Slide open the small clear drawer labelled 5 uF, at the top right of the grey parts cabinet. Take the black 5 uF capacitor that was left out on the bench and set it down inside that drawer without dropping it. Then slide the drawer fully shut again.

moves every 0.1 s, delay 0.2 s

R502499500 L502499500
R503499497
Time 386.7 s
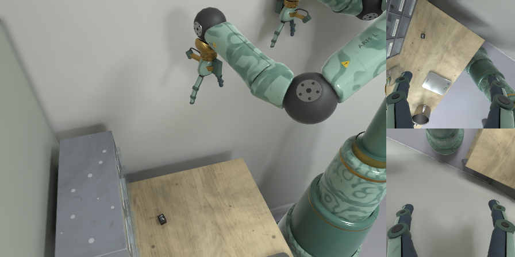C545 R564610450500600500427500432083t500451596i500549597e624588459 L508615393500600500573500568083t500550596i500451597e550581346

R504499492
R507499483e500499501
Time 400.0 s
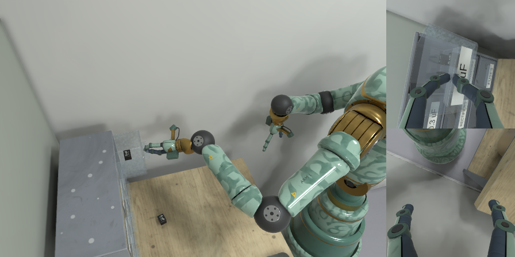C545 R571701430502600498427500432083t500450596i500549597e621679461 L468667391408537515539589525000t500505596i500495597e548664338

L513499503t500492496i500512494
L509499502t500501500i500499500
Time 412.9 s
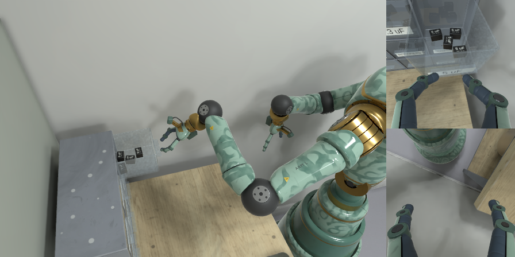C545 R571701430502600498427500432083t500450596i500549597e621679461 L477663393424565492490500599027t500519596i500481597e539653343

L469498490
L465499490
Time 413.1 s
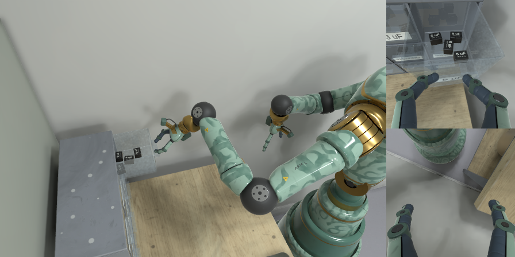C545 R571701430502600498427500432083t500450596i500549597e621679461 L472663391424564492490500599027t500519596i500482596e539653344

L465499490
L471499491
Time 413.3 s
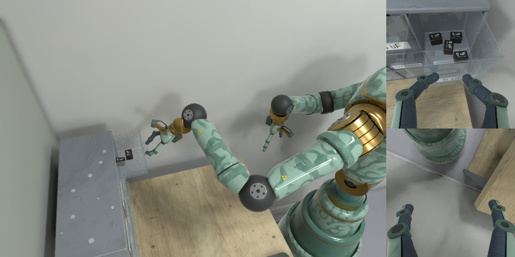C545 R571701430502600498427500432083t500450596i500549597e621679461 L465663389424564492490500599027t500519596i500482596e538653347

L478498493
L485498495
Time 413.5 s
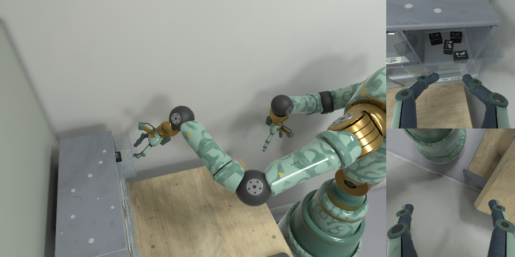C545 R571701430502600498427500432083t500450596i500549597e621679461 L457663387424564492490500599027t500519596i500482596e536653351

L490498496
L493499497
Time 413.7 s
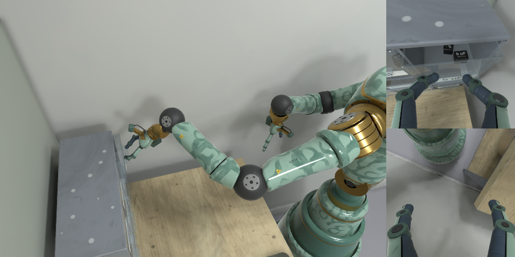C545 R571701430502600498427500432083t500450596i500549597e622679461 L452663385424564492490500599027t500519596i500482596e535653354

L495499498
L498499499
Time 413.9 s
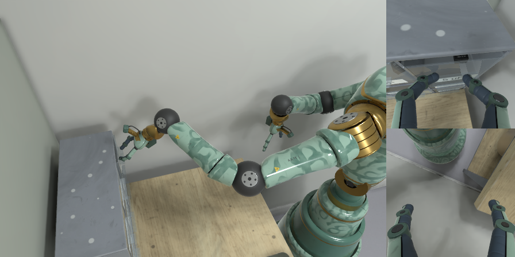C545 R571701430502600498427500432083t500450596i500549597e622679461 L449663385424564492490500599027t500519596i500482596e534652356

Li500499501
hold
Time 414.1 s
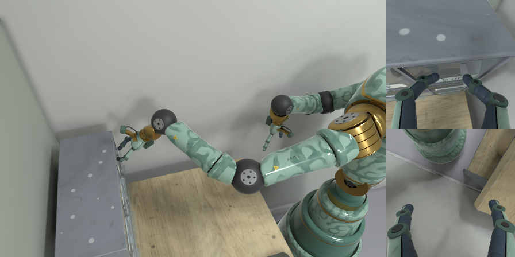C545 R571701430502600498427500432083t500450596i500549597e622679461 L448663384424564492490500599027t500519596i500482596e534652357

hold
L503498500i500498502
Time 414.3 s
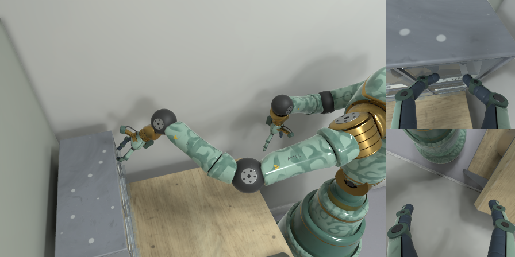C545 R571701430502600498427500432083t500450596i500549597e621679461 L448663384424564492490500599026t500519596i500482596e534652357

L508498502t500506500i500491502
L517496504t500518500i500476500
